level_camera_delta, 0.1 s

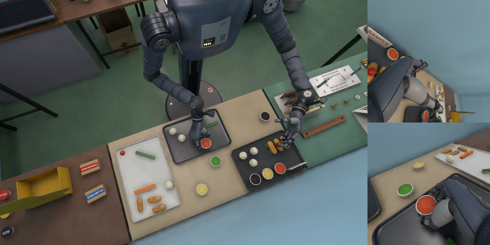R 104 998 211, 52 77 -37, -58 0 -81, 33, tips 15 15 124, 15 81 125, 7 45 63, -10 43 56, -22 42 51. L 422 819 214, -92 -9 -39, -33 -36 87, 96, tips 15 12 123, 21 -106 124, 4 -106 125, -13 -107 122, -28 -104 102. Base. Camera 1041, -1 95 31, 100 1 0

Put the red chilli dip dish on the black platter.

R501502500500500500485t500509499i501492499m500499500r500500500l500500500 L500500500 B500500500
